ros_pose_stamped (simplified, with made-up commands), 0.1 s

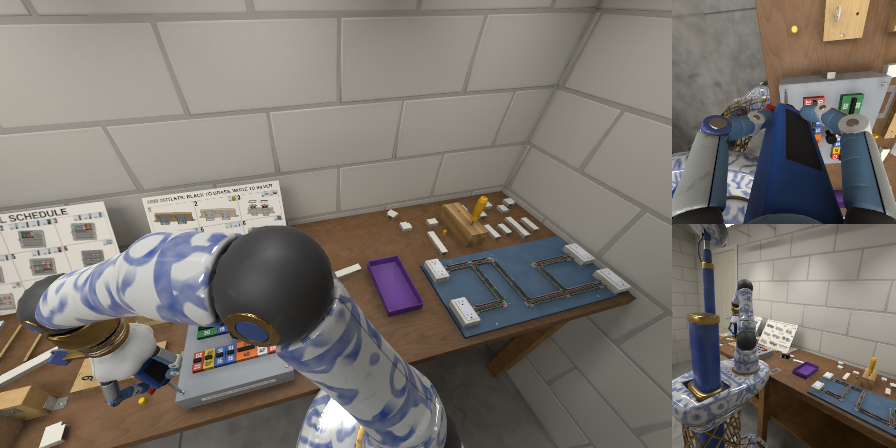R 278 426 1076, -1 0 -100, 82 -57 -1, 37, tips 0 -22 144, 26 14 145, -25 12 145. Base. Camera 21 131 1624, 72 -18 -67, -25 -97 0
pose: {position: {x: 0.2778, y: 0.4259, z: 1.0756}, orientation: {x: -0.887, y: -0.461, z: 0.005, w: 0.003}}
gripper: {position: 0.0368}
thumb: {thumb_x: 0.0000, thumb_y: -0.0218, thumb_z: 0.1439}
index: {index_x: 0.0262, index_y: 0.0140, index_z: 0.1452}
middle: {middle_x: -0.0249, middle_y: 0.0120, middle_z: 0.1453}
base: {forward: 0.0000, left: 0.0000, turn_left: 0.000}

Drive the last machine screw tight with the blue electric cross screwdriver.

pose: {position: {x: 0.2782, y: 0.4255, z: 1.0808}, orientation: {x: -0.882, y: -0.471, z: 0.006, w: 0.003}}
gripper: {position: 0.0222}
thumb: {thumb_x: 0.0010, thumb_y: -0.0005, thumb_z: 0.1319}
index: {index_x: -0.0187, index_y: 0.0094, index_z: 0.1191}
middle: {middle_x: 0.0078, middle_y: -0.0149, middle_z: 0.1197}
base: {forward: -0.0001, left: -0.0001, turn_left: 0.000}
